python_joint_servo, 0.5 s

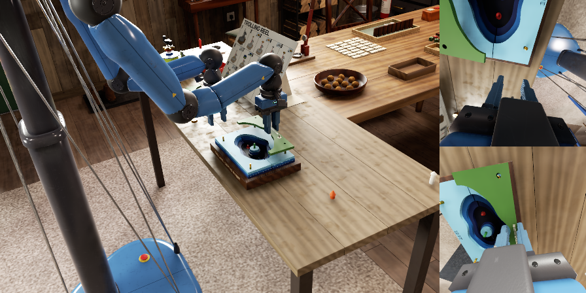R joints -8 21 80 0 -102 -82, 561 -149 100, 0 0 -100, 100 0 0, 20. L joints -31 9 98 0 -107 -58, 430 2 103, 0 0 -100, -100 -1 0, 39. Torso joints 777. Base. Camera -68 -1200 830, 32 78 -54, 90 -43 -8
right.servo_j([-0.137, 0.373, 1.398, 0.004, -1.772, -1.435])
right.gripper.move(0.020)
left.servo_j([-0.546, 0.164, 1.705, 0.005, -1.869, -1.011])
left.gripper.move(0.039)
torso.move(0.777)
base.move(0.000, 0.000, 0.000)

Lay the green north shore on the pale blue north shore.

right.servo_j([-0.138, 0.369, 1.396, 0.003, -1.765, -1.446])
right.gripper.move(0.000)
base.move(0.000, 0.000, -0.001)
